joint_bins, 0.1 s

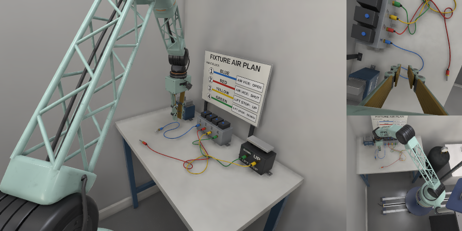R joints 49 46 92 1 42 -58, 591 -641 944, 2 0 -100, -14 99 0, 27. Torso joints 155. Camera -235 -86 1485, 74 -47 -48, -54 -84 0

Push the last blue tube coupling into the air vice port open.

126 129 126 128 131 107 39 128
